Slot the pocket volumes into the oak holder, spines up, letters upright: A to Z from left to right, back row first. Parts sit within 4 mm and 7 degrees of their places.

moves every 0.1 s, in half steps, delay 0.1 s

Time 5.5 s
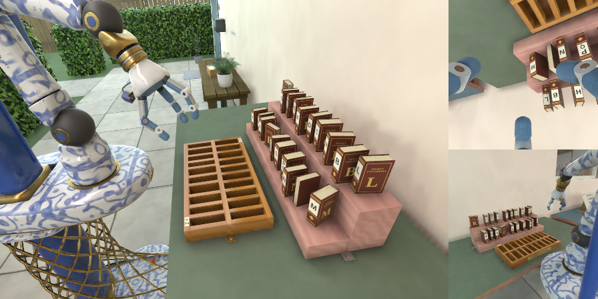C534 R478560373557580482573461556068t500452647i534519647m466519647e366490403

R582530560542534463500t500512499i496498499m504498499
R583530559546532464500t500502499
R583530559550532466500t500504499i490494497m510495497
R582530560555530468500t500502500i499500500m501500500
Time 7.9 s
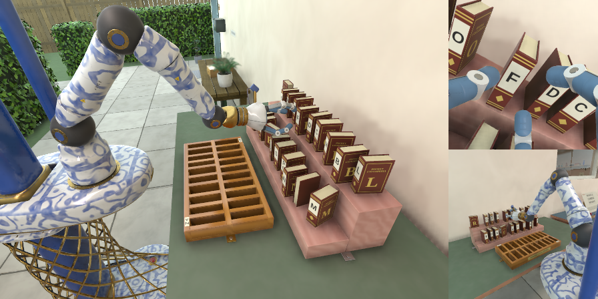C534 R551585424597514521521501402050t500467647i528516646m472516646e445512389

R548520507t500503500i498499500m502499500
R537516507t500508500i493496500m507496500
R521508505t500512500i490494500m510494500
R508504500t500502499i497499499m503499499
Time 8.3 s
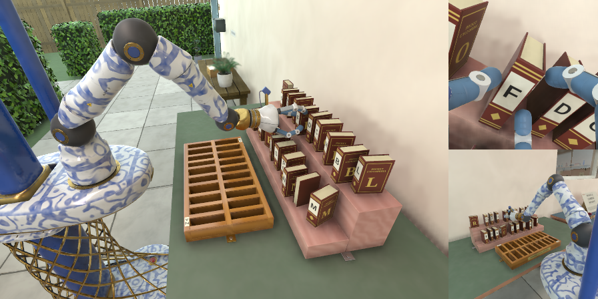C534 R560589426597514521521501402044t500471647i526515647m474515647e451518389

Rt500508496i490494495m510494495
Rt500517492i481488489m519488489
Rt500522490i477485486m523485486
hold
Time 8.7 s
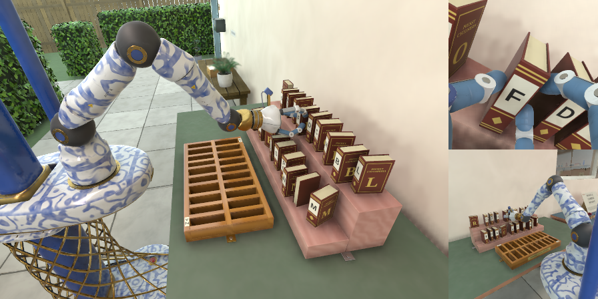C534 R561589426597514521521501402024t500475646i513512642m487512642e452519389

Rt500523490i486486491m514487491
R499498501i489487492m510487492
R492490500500500503500i490487492
R483478497498500510500
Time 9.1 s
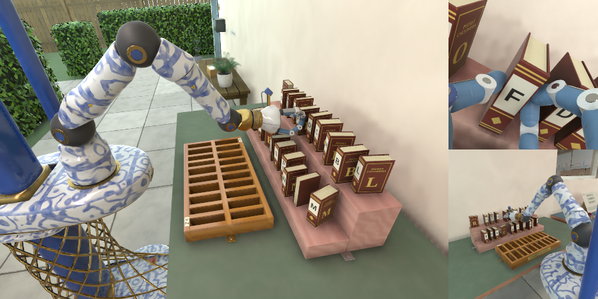C534 R561589426597514521521501402018t500475646i506511641m493511641e451518389

R468464489497500523500
R452456485495500538500
R436460478493500554500
R423468471491502563500
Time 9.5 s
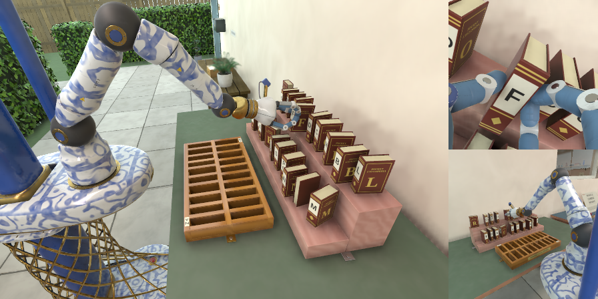C534 R554583424593531520520502402018t500475646i506511641m493511641e441508390

R416478467490502568500
R415490468490500570500
R416504467491500572500
R418518462491502569500
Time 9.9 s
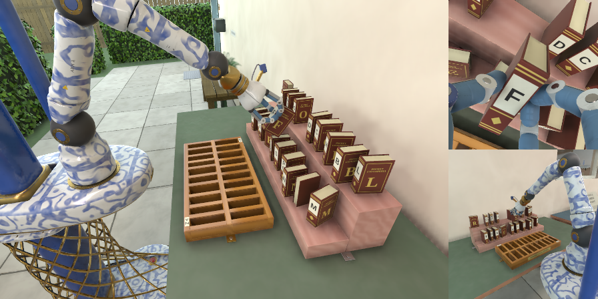C534 R536580417567572516518504402018t500475646i506511641m493511641e423496397

R422534461491502569500
R427548464490500570500e551526493
R436568470490500568500
R447584473490502562500
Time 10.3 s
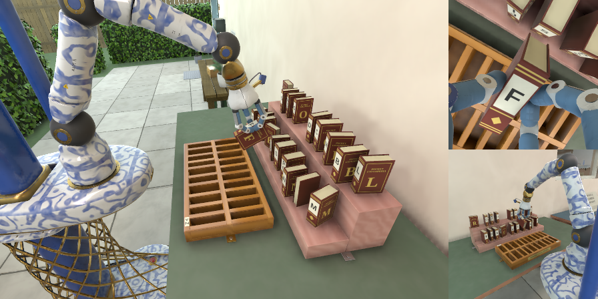C534 R517588409523597509515506401018t500475646i506511641m493511641e427498398

R464590482493500548500
R479586490495500532500
R490564495
R496540498498500504500
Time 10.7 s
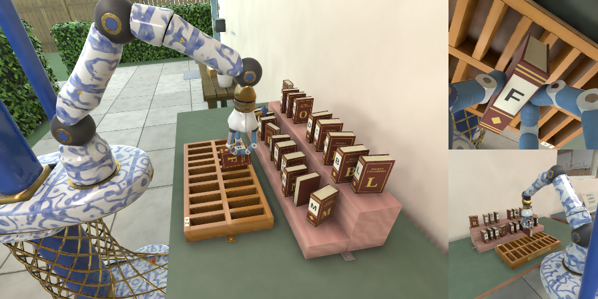C534 R507608404486599503512505401018t500475646i506511641m493511641e444510398

R499518499
hold
R500500500
hold
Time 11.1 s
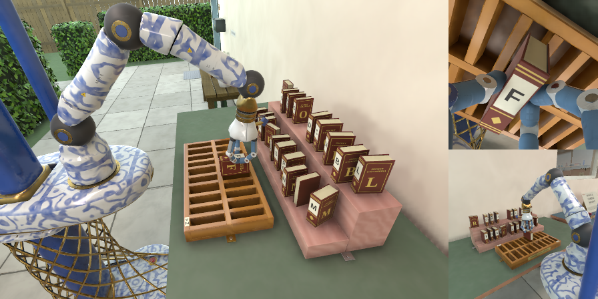C534 R507612404485599503512505401018t500475646i506511641m493511641e445511398

R500500500
R506510500503500500500
R511518500
R510522499503500500500
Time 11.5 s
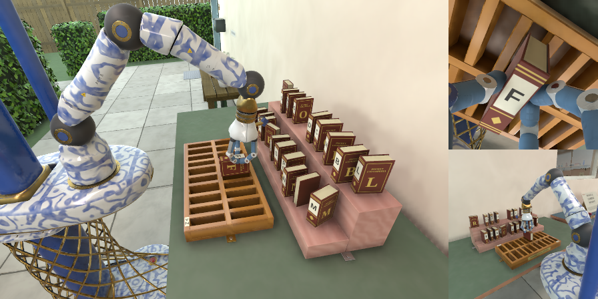C534 R508614404485599504512506401018t500475646i506511641m493511641e447512397

R503524500
R500530500
R500538500t500517493i492491494m508491494
R500536500t500506498i497496498m503496498
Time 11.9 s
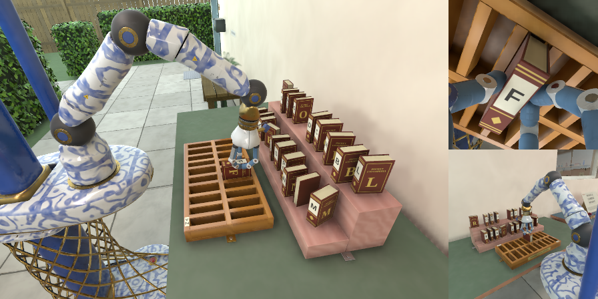C534 R509620404485599505512507401018t500475646i506511641m493511641e450515397

R500528500t500499500i501500500m499500500
R499514499
hold
hold
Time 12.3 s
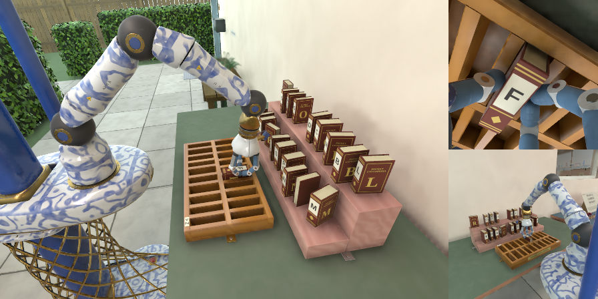C534 R509625404485599505512507401021t500472647i507512641m492512641e451517397

R500500500
Rt500499499i502501500m498501500
Rt500495500i512504503m489504503
Rt500495500i517505505m483505505
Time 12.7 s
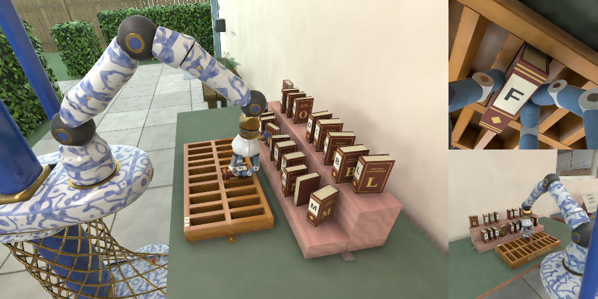C534 R509625404485599505512507401024t500471646i508513641m491513641e451517397

Rt500497500i514502504m486502504
Rt500501500i508500502
R499498499i504499501m496499501
R499494499t500498500i506502501m494502501
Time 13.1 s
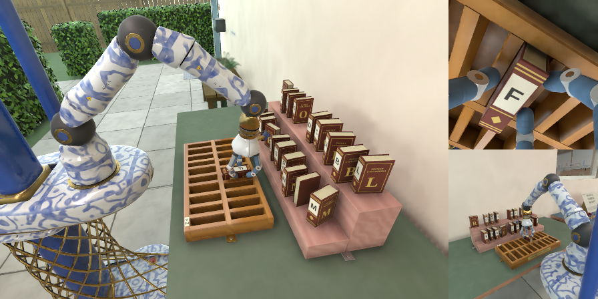C534 R509625404485599505512507401043t500468646i524515646m476515645e451517397

R496488498500502497500t500492500i509504501m491504501
R490480498502504493500
R484470498502510482500
R484464498504516466500
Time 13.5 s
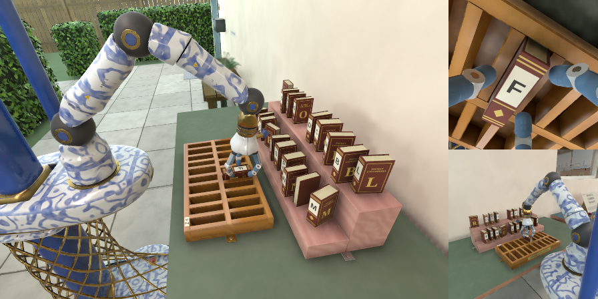C534 R508623404488599506511507401058t500462646i531518647m469518646e448514397

R490462498504520452500
R500466500502524443500
R511472503499522438500
R521476505498516433500
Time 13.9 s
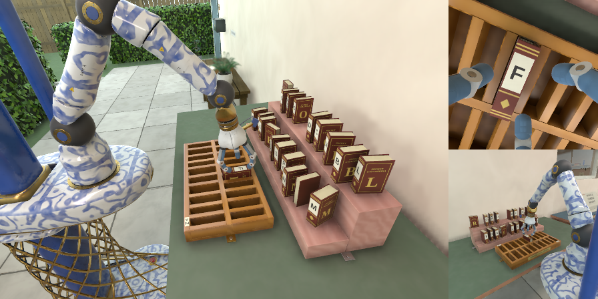C534 R508614404528596507497508400061t500461646i533519647m467519647e428498398

R530478505496506432500
R535482502495498433500e501500504
R541486503495490433500
R545490507496480432500
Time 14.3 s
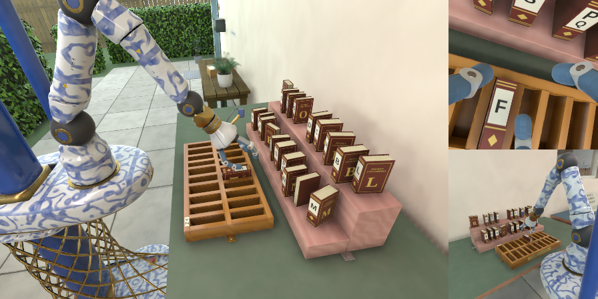C534 R515609404571570504498507400061t500461646i533519647m467519647e427498398

R547494506499474435500
R544498505502472441500
R538502505503472448500
R532506505504476458500
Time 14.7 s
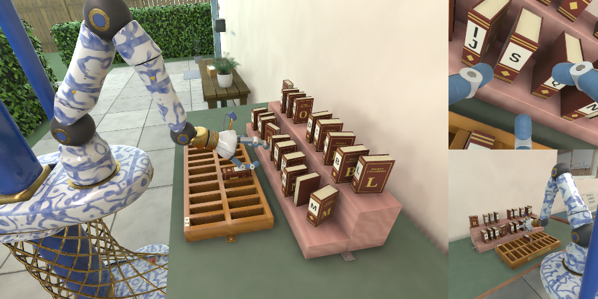C534 R524606406592536516516504401061t500461646i533519647m467519647e440507392

R527510502505484473500
R521510502503490486500
R510506502502496493500
R503502500
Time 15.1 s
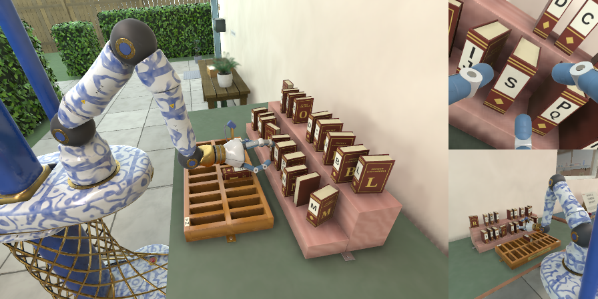C534 R530607407594515529529502404061t500461646i533519647m467519647e451519386

hold
hold
R513508502
R525516504499498499500
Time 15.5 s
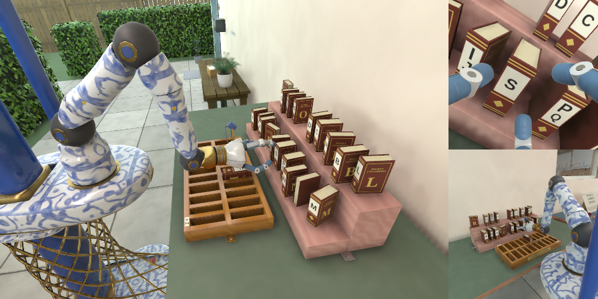C534 R531608407595514529529502404061t500461646i533519647m467519647e452520386

R538522505e521526508
R542522507t500502500i497499500m502499500e521526510
R531516507t500508500i492496500m507496500
R520510503t500511500i489494500m510494500
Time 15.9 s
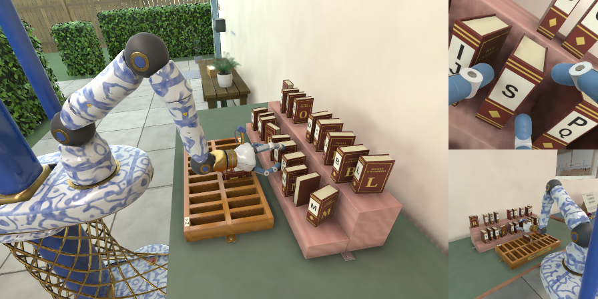C534 R539612408594513530530501405059t500462646i532518647m468519647e456525387

R508504500t500505500i499499500m504498500
Rt500504498i493496497m507496497
Rt500513495i483489492m516490492
Rt500521491i474484485m525485486
